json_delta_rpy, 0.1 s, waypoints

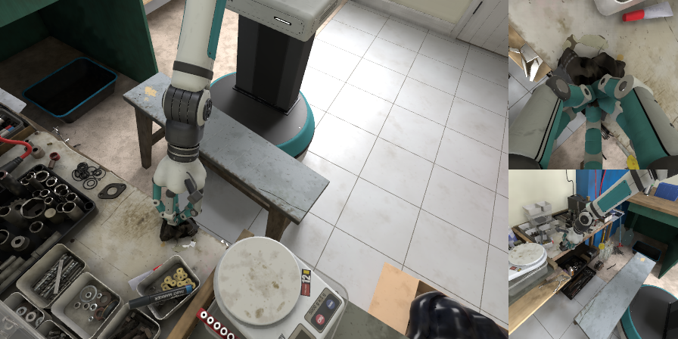R 759 215 658, 47 15 -87, 2 -99 -15, 3, tips 0 -7 142, 10 -5 144, 7 8 144, -6 9 144, -9 -5 144. Camera 924 451 1259, -51 -22 -83, -52 85 9

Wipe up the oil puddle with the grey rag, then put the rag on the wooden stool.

{"arm": {"position": {"x": 17.9, "y": -14.4, "z": 0.5}, "grip": 0.14, "thumb": {"thumb_x": 0.0, "thumb_y": 18.8, "thumb_z": -15.1}, "index": {"index_x": -30.6, "index_y": 12.0, "index_z": -27.8}, "middle": {"middle_x": -20.8, "middle_y": -26.4, "middle_z": -28.7}, "ring": {"ring_x": 19.6, "ring_y": -27.5, "ring_z": -28.7}, "little": {"little_x": 31.6, "little_y": 12.8, "little_z": -28.8}}}
